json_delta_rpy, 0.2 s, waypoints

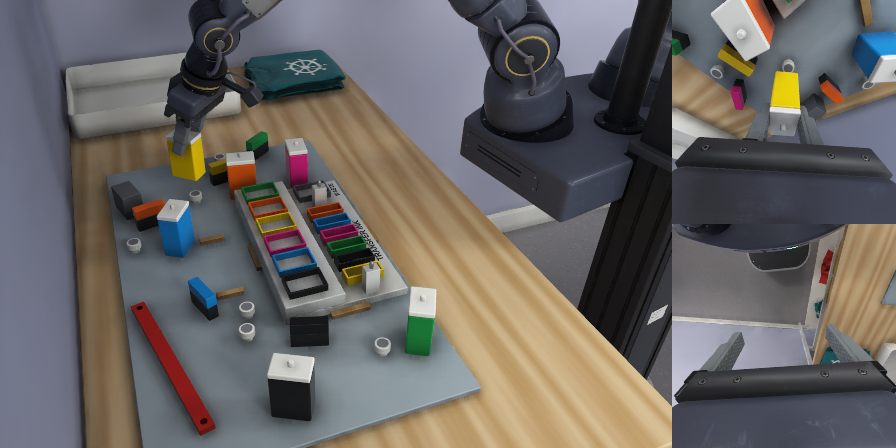R 307 26 382, 0 0 -100, 0 100 0, 110. L 291 709 129, 28 24 -93, -64 77 0, 34. Base. Camera -651 952 644, 70 -40 -59, -50 -87 0

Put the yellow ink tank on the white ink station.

{"right": {"position": {"x": -0.3, "y": 0.5, "z": 0.1}, "rotation": {"roll": 0.1, "pitch": -0.1, "yaw": 0.0}}, "left": {"position": {"x": -89.7, "y": -46.3, "z": 11.6}, "rotation": {"roll": -0.2, "pitch": 0.1, "yaw": 15.8}, "grip": 0.22}, "base": {"forward": 0.0, "left": 0.4, "turn_left": -0.1}}
